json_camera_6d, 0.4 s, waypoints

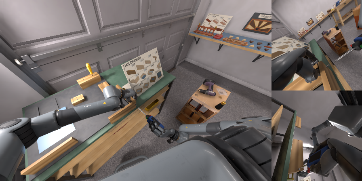R 115 216 599, -65 -62 44, -59 4 -81, 36, tips 17 20 123, 26 71 125, 6 75 125, -14 68 122. L -24 74 678, 14 58 80, -74 60 -31, 11, tips 19 -35 122, 25 -63 125, 6 -63 124, -14 -64 121. Base. Camera 634, 0 -66 -75
{"right": {"position": [0.115, 0.216, 0.599], "rotation": [-0.486, 0.782, 0.389, -0.588, 0.037, -0.808], "gripper": 0.036, "thumb": [0.017, 0.020, 0.123], "index": [0.026, 0.071, 0.125], "middle": [0.006, 0.075, 0.125], "ring": [-0.014, 0.068, 0.122]}, "left": {"position": [-0.024, 0.074, 0.678], "rotation": [0.661, 0.549, -0.512, -0.738, 0.601, -0.308], "gripper": 0.011, "thumb": [0.019, -0.035, 0.122], "index": [0.025, -0.063, 0.125], "middle": [0.006, -0.063, 0.124], "ring": [-0.014, -0.064, 0.121]}, "base": [0.000, 0.000, 0.000]}

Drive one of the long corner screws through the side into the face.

{"right": {"position": [0.108, 0.207, 0.605], "rotation": [-0.484, 0.776, 0.403, -0.596, 0.044, -0.801], "gripper": 0.022, "thumb": [0.023, 0.064, 0.106], "index": [0.024, 0.043, 0.115], "middle": [0.005, 0.057, 0.117], "ring": [-0.016, 0.067, 0.121]}, "left": {"position": [-0.024, 0.073, 0.678], "rotation": [0.641, 0.559, -0.525, -0.755, 0.584, -0.300], "gripper": 0.000, "thumb": [0.027, -0.077, 0.095], "index": [0.023, -0.036, 0.112], "middle": [0.006, -0.050, 0.118], "ring": [-0.014, -0.060, 0.119]}, "base": [0.000, 0.000, 0.000]}
